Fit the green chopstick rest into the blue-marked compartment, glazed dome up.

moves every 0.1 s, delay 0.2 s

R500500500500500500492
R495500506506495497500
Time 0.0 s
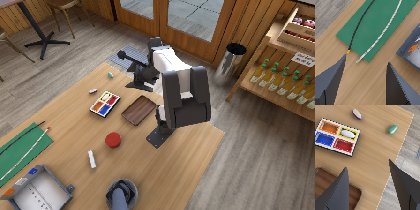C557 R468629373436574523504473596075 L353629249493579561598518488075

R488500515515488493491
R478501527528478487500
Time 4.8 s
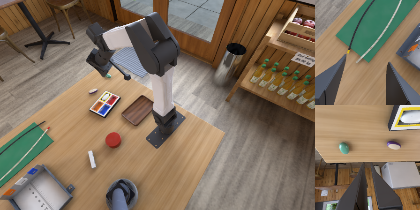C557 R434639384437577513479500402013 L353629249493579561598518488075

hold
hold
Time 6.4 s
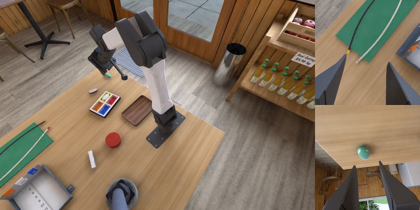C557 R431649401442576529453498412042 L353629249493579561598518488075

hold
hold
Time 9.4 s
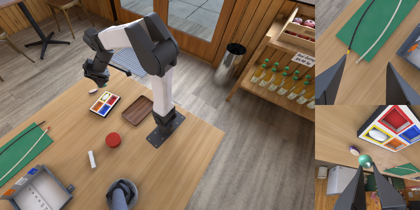C557 R433639366441577476542504409019 L353629249493579561598518488075

R514512449501453503500
R510514462501463503500
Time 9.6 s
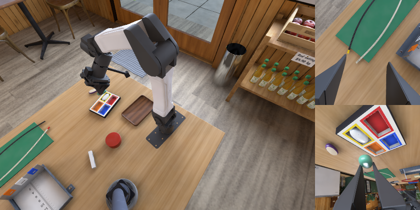C557 R435641357449577462563504423019 L353629249493579561598518488075

R507514473501473503500
R503512484501482503500
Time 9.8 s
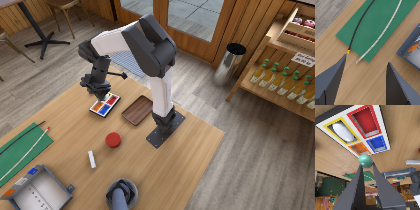C557 R437643349458577452579505439019 L353629249493579561598518488075

R500510491
R498507495500494503500
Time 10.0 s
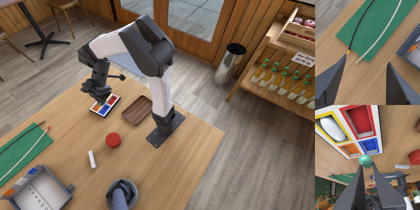C557 R438645346464577448586506449019 L353629249493579561598518488075

R498505497
hold
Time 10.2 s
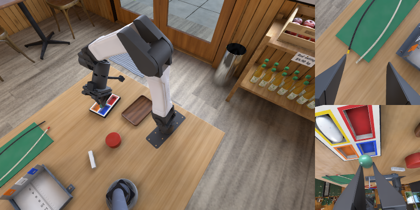C557 R438646344466577446588507454019 L353629249493579561598518488075

hold
hold
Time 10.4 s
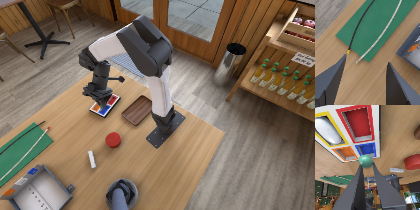C557 R439647344467577446589507455019 L353629249493579561598518488075

hold
R497502496498501499500
R496504494496502497500
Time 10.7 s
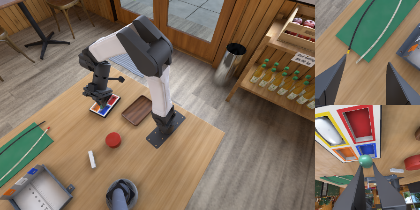C557 R439647344466577446589507455019 L353629249493579561598518488075

R496508493495503496500
R496510494495504496500
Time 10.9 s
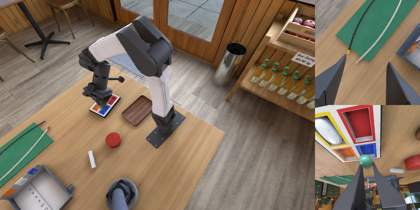C557 R438648344467577446589507455019 L353629249493579561598518488075

R497510495495503497500
R498510496
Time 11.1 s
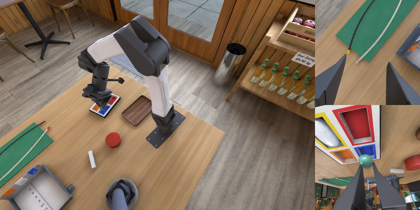C557 R438649343468577445589504454019 L353629249493579561598518488075

R498508497
R498505497
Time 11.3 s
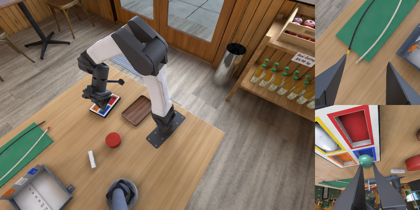C557 R438651342469577444588501453019 L353629249493579561598518488075

R497503498
hold
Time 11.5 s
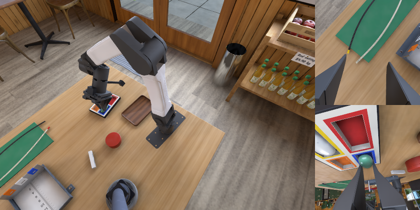C557 R438652342470577443588500453019 L353629249493579561598518488075

hold
hold
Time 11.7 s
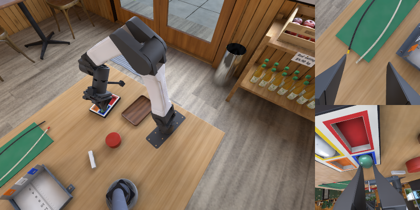C557 R438652342470577443588500453019 L353629249493579561598518488075

R499500498499501500510
R499500498499501500505
hold
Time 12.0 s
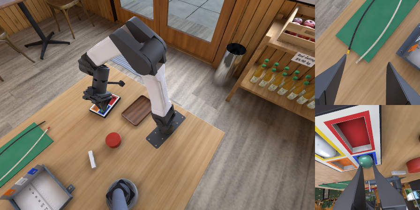C557 R438653342469577443588501453019 L353629249493579561598518488075

hold
R499498499
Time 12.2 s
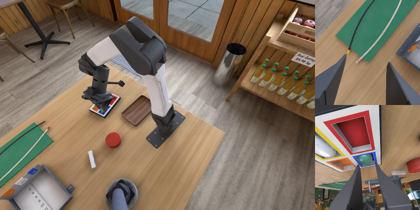C557 R438653342469577443588500453025 L353629249493579561598518488075

R500490499499499500500
R501477500499498501528
R504458504
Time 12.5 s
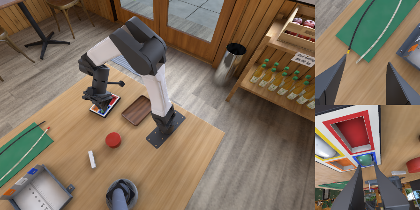C557 R438653342469577443588500453024 L353629249493579561598518488075

R509443507499497500539
R514440509498498498500
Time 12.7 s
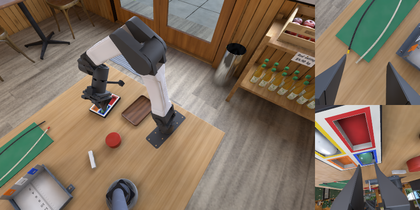C557 R437651343469577444588501453036 L353629249493579561598518488075

R519447507497499496500
R520465500
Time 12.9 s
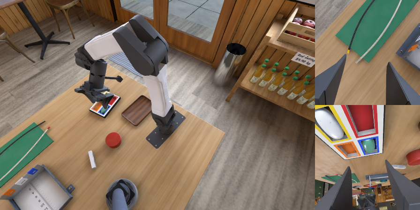C557 R436643345467577445588504453074 L353629249493579561598518488075

R518480496
R513491494497499496500
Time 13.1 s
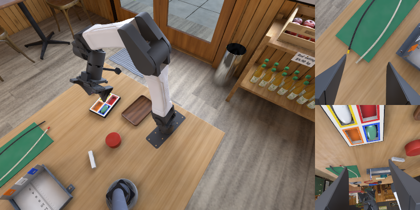C557 R437634348466577446588506453075 L353629249493579561598518488075

R508496495
hold
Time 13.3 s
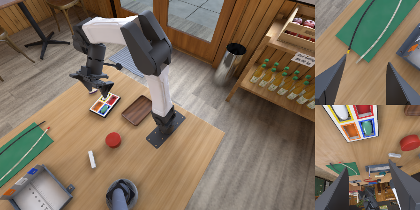C557 R439630348468577444588503453075 L353629249493579561598518488075

hold
hold
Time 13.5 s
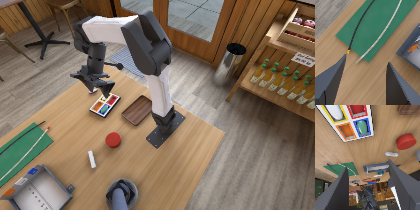C557 R441630347469577443588500453075 L353629249493579561598518488075

hold
hold
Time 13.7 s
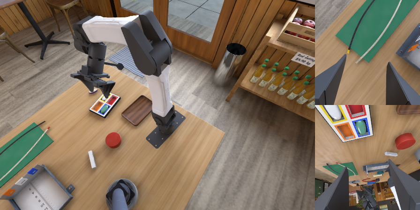C557 R441630347470577443588500453075 L353629249493579561598518488075

hold
hold
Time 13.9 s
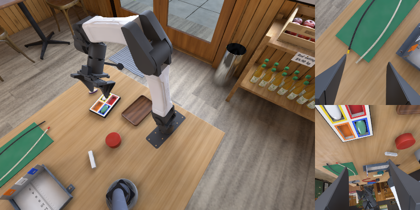C557 R441630347470576443588500453075 L353629249493579561598518488075

hold
hold
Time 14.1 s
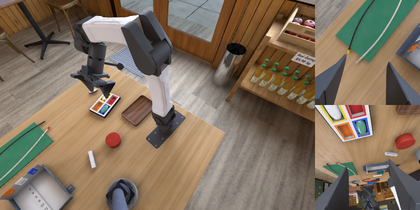C557 R441630347470576443588500453075 L353629249493579561598518488075

hold
hold
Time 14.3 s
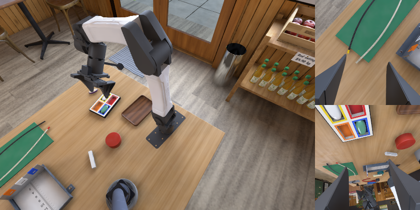C557 R441630347470576443588500453075 L353629249493579561598518488075

done
